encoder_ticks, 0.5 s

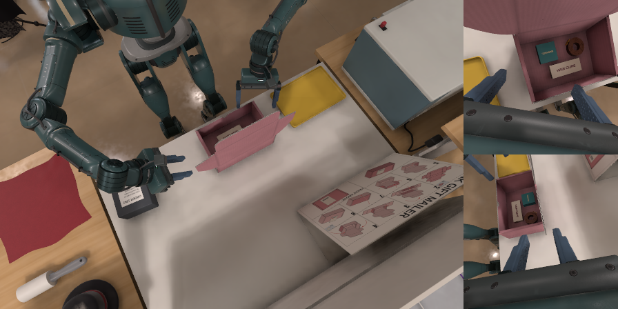R joints 86 37 -74 67 118 -78 -61, 585 -135 1084, 3 68 -73, 100 -2 3, 40. L joints 88 54 -87 114 80 -69 35, 483 167 1008, 33 -26 -91, -46 -89 9, 109. Torso joints 419. Base. Camera 845 -88 1826, -29 11 -95, 48 87 -4
3025,2468,1210,2805,3389,1155,1350,40,3048,2665,1061,3345,2960,1262,2447,109,419,0,0,2048

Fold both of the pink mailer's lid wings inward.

3023,2468,1209,2805,3388,1157,1348,40,2996,2815,1143,3175,3281,1300,1711,85,420,0,0,2048
